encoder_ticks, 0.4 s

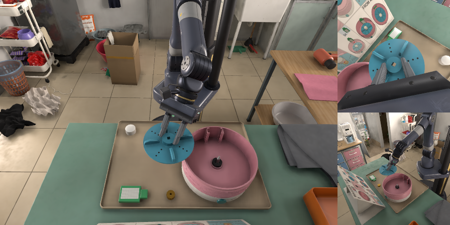R joints -37 19 89 -28 46 -127, 506 241 148, 56 0 -83, -1 -100 0, 41. Torso joints 422. Base. Camera 835 447 652, -59 -38 -71, -56 83 2
1628,2269,3066,1729,2575,599,41,422,0,0,2048

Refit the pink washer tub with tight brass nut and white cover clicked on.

1448,2356,2946,1661,2740,850,32,422,0,0,2048
